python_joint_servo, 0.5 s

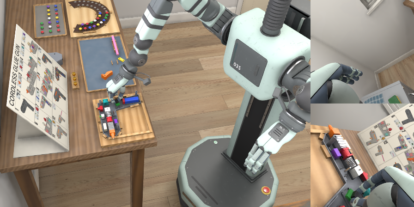R joints 137 4 -13 121 -7 22 -2, 494 -288 43, 1 0 -100, 99 -16 1, 0, tips 12 30 104, 13 49 105, 6 37 53, -8 37 47. L joints 170 61 50 120 79 -16 -37, 419 309 305, 0 0 -100, -100 0 0, 81, tips 13 10 103, 18 -89 104, 3 -89 105, -11 -90 102. Torso joints 666. Base. Camera 1007 569 1096, -44 -53 -73, -80 60 4
right.servo_j([2.390, 0.078, -0.232, 2.115, -0.125, 0.379, -0.033])
right.gripper.move(0.000)
right.move_thumb(0.012, 0.030, 0.104)
right.move_index(0.013, 0.049, 0.105)
right.move_middle(0.006, 0.037, 0.053)
right.move_ring(-0.008, 0.037, 0.047)
left.servo_j([2.973, 1.063, 0.865, 2.090, 1.382, -0.287, -0.644])
left.gripper.move(0.081)
left.move_thumb(0.013, 0.010, 0.103)
left.move_index(0.018, -0.089, 0.104)
left.move_middle(0.003, -0.089, 0.105)
left.move_ring(-0.011, -0.090, 0.102)
torso.move(0.666)
base.move(0.000, 0.000, 0.000)

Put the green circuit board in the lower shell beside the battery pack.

right.servo_j([2.361, -0.057, -0.129, 2.126, 0.155, 0.375, 0.484])
right.move_thumb(0.015, 0.046, 0.098)
right.move_index(0.016, 0.031, 0.098)
